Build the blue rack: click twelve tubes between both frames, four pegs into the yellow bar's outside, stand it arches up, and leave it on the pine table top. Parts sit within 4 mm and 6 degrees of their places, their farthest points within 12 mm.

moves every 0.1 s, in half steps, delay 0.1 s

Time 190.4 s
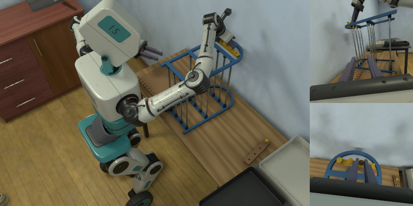C551 R580763553548582530552500415018e527729463 L485814596585500447447500415040e366771626

R500500500500500500500
hold
hold
hold
R500490500
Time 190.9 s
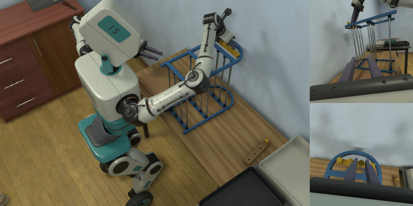C551 R580763553548582530552500415026e527729463 L485814596585500447447500415040e366770626

R501478497500500500510
R505468485500502500500e492482498
R513464468500506500500
R524476440502510499500
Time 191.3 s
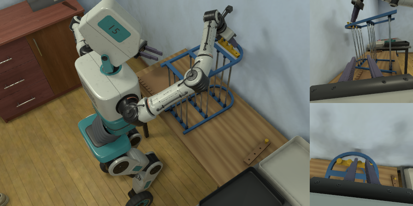C551 R581757550549582529551500414026e526727464 L485814596585500447447500415040e366770626

R534494418502512499500
R538516406503514501500e510512425
R539536407501514502500e509518424
R538552413500514500500
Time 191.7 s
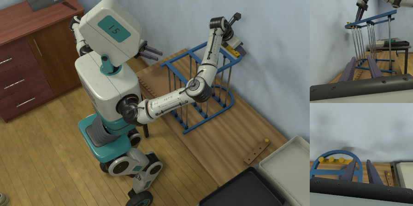C551 R588758532552582526543502410036e528728451 L485814595585500447447500415040e366770626

R537566420500514500500
R534576427500514500500
R533580432500514500500
R533584435498514501500e502538454
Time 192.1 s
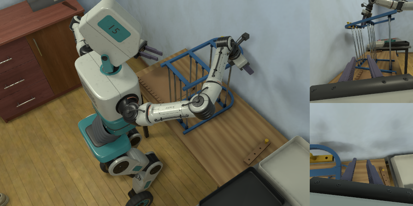C551 R596773515554581521533502406036e530736436 L485814596585500447447500415040e366770626

R532586438498512501500e500536458
R530586439498512501500e499532465
R531586440498514501500
R533588439500514500500
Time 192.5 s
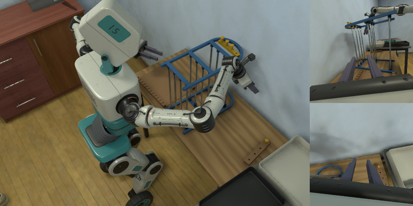C551 R603792501555582514523501403036e530744427 L485814595585500447447500415040e366770626

R533588439500514500500
R533586439499514498500
R534586441497514499500
R534586441498514501500e499522491
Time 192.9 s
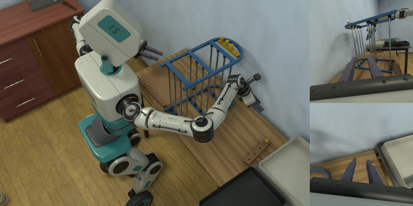C551 R611812487557582508513500401036e530752421 L485814596585500447447500415040e366770626

R536586440500512500500
R536584440500512500500
R535586443500514500500
R533578451499512498500
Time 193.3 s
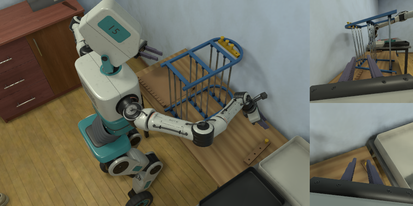C551 R619831474557582502503500400036e530758419 L485814595585500447447500415040e366771626

R527566460499508498500
R516546476500506500500
R507528489
hold
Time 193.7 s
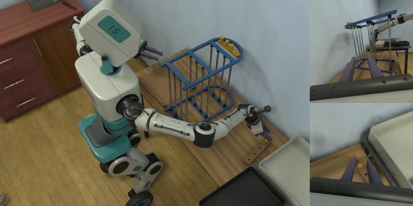C551 R623844467557582498496500400036e531764421 L485814596585500447447500415040e366771626

R500502500
hold
hold
R498512501e503500505
R498526504e503504508
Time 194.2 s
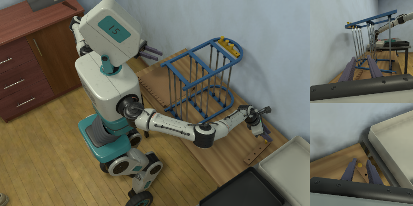C551 R624845466557582498496500400036e531765421 L485814596585500447447500415040e366771626

R498538504e504510510
R498542504e502512511
R498534501
R500522500
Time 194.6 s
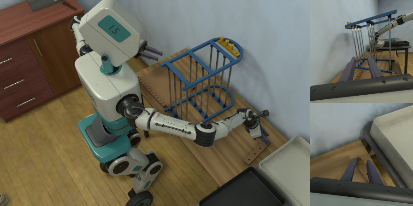C551 R623853467557582498496500400036e532767424 L485814596585500447447500415040e366770626

R500512500
hold
hold
R500498500500500500464
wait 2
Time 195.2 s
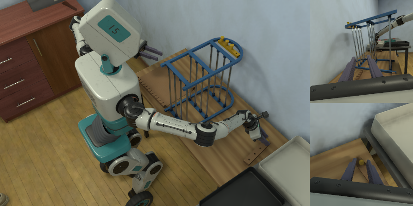C551 R623855467557582498496500400036e533768425 L485814596585500447447500415040e366770626

hold
hold
hold
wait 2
R500492500
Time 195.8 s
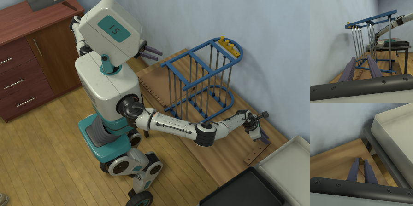C551 R623855467557582498496500400018e533768425 L485814596585500447447500415040e366770626

R498482501
R497464507502498499500
R491448512500496500500
R482430523500494500500
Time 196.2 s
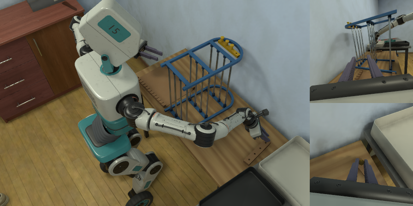C551 R622849468557582499497500400018e532766423 L485814596585500447447500415040e366770626

R474418537500490500500e493468485
R471412544500488500500e494466490
R470410547498486501500e493468493
R469410545498486501500e495472496
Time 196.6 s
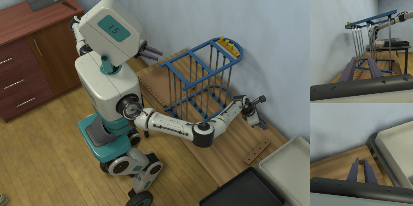C551 R617831476558582503505500400018e530760419 L485814596585500447447500415040e367770626

R470408547500488500500e496468500
R471410549499488498500
R471410551499486498500
R471408551500488500500
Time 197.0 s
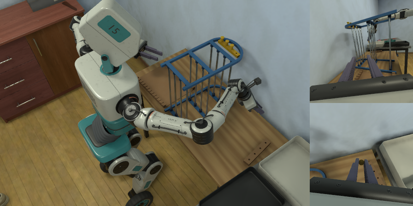C551 R610810487558581508516499401018e529753419 L485814596585500447447500415040e366770626

R471410549500488500500
R472410550499486498500e500462523
R473410552499486498500e499456529
R473410552498488501500
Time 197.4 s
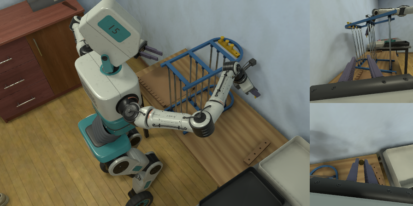C551 R604790498557581514526498403018e529746423 L485814596585500447447500415040e366770626

R474410554498488501500
R474412556500486500500
R473416562502486499500
R471424567500488500500e493458554
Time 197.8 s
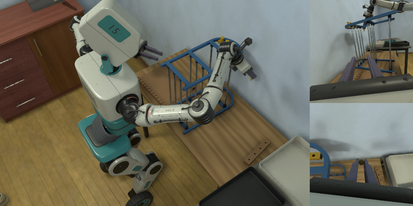C551 R598770510555581519535498406018e529737431 L485814596585500447447500415040e366770626

R468432574501488502500e493460561
R467444584501486502500e494468565
R466458589503486501500e493474568
R468480588503486501500e495484564
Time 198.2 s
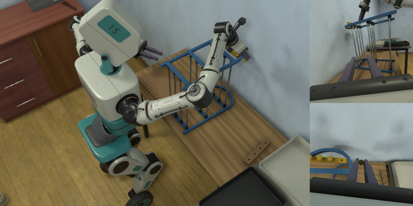C551 R591756528552582525545499411018e528729445 L485814596585500447447500415040e366770626

R471496582501488502500e495494557
R480510559500492500500e498500539
R489516535502494499500
R497514514
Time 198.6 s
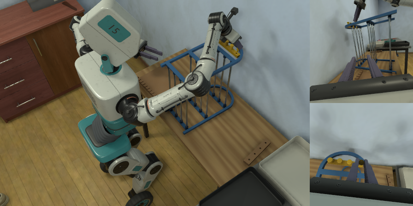C551 R585756544549582529551499414018e527727458 L485814596585500447447500415040e366770626

R498508501
hold
R500500500
hold
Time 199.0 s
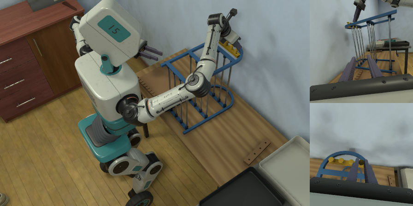C551 R584757544549582530552500415018e527728457 L485814596585500447447500415040e366770626

hold
R497504499
R496508498
R499508498
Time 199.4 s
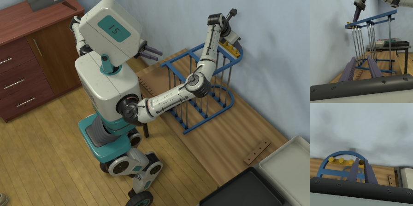C551 R584758544549582530552500415018e527728457 L485814596585500447447500415040e366770626

R503508501
R504508502
R504508502
R502512503
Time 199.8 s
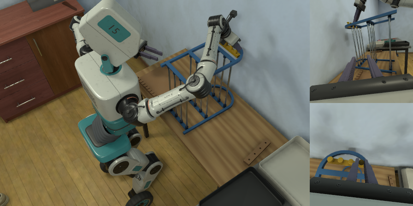C551 R585760544549582530552500415018e528729457 L485814596585500447447500415040e366770626

R501518502498500501500
R504528500498500504500
R506538499494500506500
R505540497
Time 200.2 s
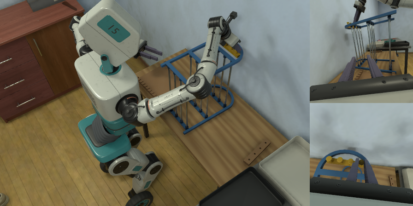C551 R585762545549582530552500415018e529730457 L484814595585500447447500415040e366770626

R505544497494502506500
R505538497
hold
R505538497493500507500
hold
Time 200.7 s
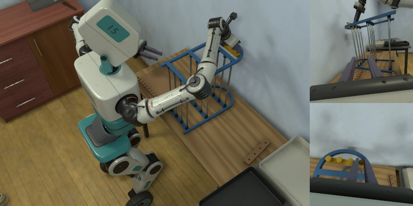C551 R585763545549582530552500415018e529730457 L484814595585500447447500415040e366770626

hold
R503520498498500504500
R500504500500500500510
R500500500500500500508
hold
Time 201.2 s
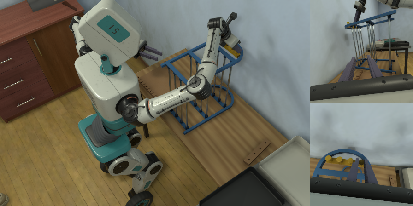C551 R585763545549582530552500415018e529730457 L485814595585500447447500415040e366770626

hold
hold
hold
hold
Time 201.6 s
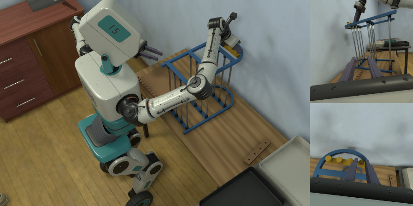C551 R585763545549582530552500415026e529730457 L485814596585500447447500415040e366770626

hold
R500492500e495490503
R499480498500500500510
R500464488
R497454473
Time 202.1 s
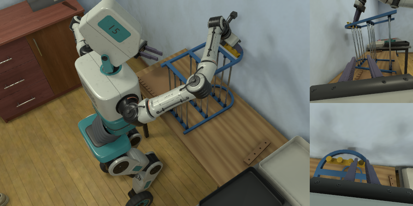C551 R585761545549582530552500415026e528729457 L485814596585500447447500415040e366770626

R496448448
R494450426
R495454416
R495460420e487490442
